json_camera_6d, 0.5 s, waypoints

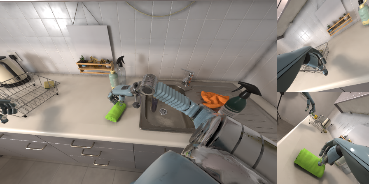R -119 63 541, -6 73 68, -91 -32 27, 20, tips 16 71 127, 25 108 127, 6 108 127, -11 109 122, -28 112 106. L -585 106 413, -2 70 71, 21 70 -68, 27, tips 16 -67 127, 25 -111 127, 6 -111 127, -11 -112 122, -28 -115 106. Camera 482, 0 -76 -65
{"right": {"position": [-0.119, 0.063, 0.541], "rotation": [-0.415, 0.599, -0.685, -0.908, -0.320, 0.271], "gripper": 0.020, "thumb": [0.016, 0.071, 0.127], "index": [0.025, 0.108, 0.127], "middle": [0.006, 0.108, 0.127], "ring": [-0.011, 0.109, 0.122], "little": [-0.028, 0.112, 0.106]}, "left": {"position": [-0.585, 0.106, 0.413], "rotation": [0.977, -0.139, 0.164, 0.214, 0.701, -0.680], "gripper": 0.027, "thumb": [0.016, -0.067, 0.127], "index": [0.025, -0.111, 0.127], "middle": [0.006, -0.111, 0.127], "ring": [-0.011, -0.112, 0.122], "little": [-0.028, -0.115, 0.106]}}

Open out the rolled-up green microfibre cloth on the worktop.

{"right": {"position": [-0.134, 0.074, 0.538], "rotation": [-0.341, 0.612, -0.713, -0.938, -0.271, 0.216], "gripper": 0.021, "thumb": [0.016, 0.071, 0.127], "index": [0.025, 0.108, 0.127], "middle": [0.006, 0.108, 0.127], "ring": [-0.011, 0.109, 0.122], "little": [-0.028, 0.112, 0.106]}, "left": {"position": [-0.585, 0.106, 0.413], "rotation": [0.977, -0.140, 0.164, 0.214, 0.701, -0.680], "gripper": 0.028, "thumb": [0.016, -0.067, 0.127], "index": [0.025, -0.110, 0.127], "middle": [0.006, -0.111, 0.127], "ring": [-0.011, -0.112, 0.122], "little": [-0.028, -0.115, 0.106]}}
